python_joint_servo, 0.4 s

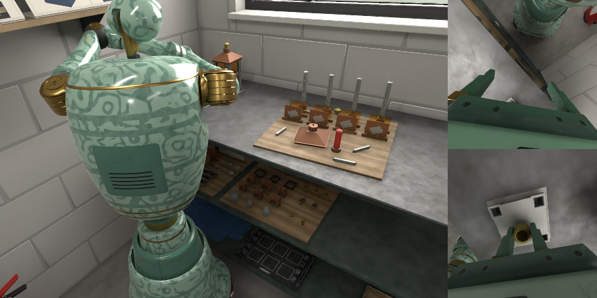R joints 79 7 -58 65 107 -135 -136, 587 -69 914, -1 -1 -100, 80 -60 0, 31. L joints 121 0 -101 106 134 -87 127, 342 -70 989, 0 -1 -100, 0 100 -1, 110. Torso joints 281. Base. Camera -786 -286 1497, 84 4 -54, 1 -100 -6
right.servo_j([1.372, 0.128, -1.008, 1.136, 1.876, -2.348, -2.367])
right.gripper.move(0.031)
left.servo_j([2.120, -0.007, -1.768, 1.856, 2.333, -1.517, 2.222])
left.gripper.move(0.110)
torso.move(0.281)
base.move(0.000, 0.000, 0.000)

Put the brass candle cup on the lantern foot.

right.servo_j([1.360, 0.122, -1.004, 1.125, 1.849, -2.331, -2.388])
right.gripper.move(0.000)
left.servo_j([2.119, -0.007, -1.769, 1.854, 2.333, -1.517, 2.220])
